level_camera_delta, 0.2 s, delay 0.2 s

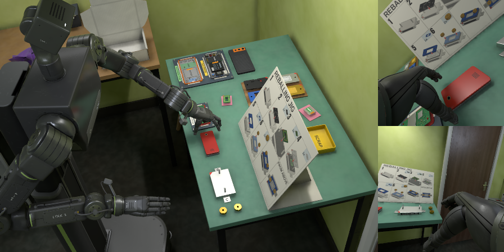R -244 1293 880, 55 69 46, 83 -43 -36, 81, tips 13 -10 103, 18 89 104, 3 90 105, -11 90 102, -24 88 86. L -71 1360 1240, 1 100 -5, -98 0 -20, 81, tips 12 7 104, 20 -86 105, 6 -87 105, -8 -33 54, -18 -33 48. Base. Camera 1404, -8 73 68, 99 10 0

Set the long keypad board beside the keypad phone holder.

R500500501 L482465592478501496500t500503499i500497499m500497500r500499501l501500503 B500500500
